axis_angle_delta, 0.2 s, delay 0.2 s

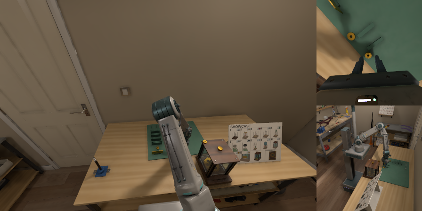R 503 -85 58, 0 0 -100, 87 -49 0, 34. Base. Camera 13 142 811, 83 -7 -55, -9 -100 0

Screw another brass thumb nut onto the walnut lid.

position: 0.0 -0.1 -0.4; rotation: 0.04 -0.54 0.84 0.5
